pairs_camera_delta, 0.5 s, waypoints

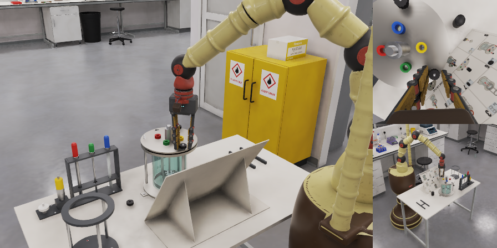R -11 67 1254, -1 91 40, 98 10 -20, 32. Base. Camera 810, 1 -91 -41

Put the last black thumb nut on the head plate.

position x=-12 y=-47 z=-25 rotation rx=+0.8 ry=-6.0 rz=-0.9 grip=+12 | base forward=+0 left=+0 turn_left=+0.0
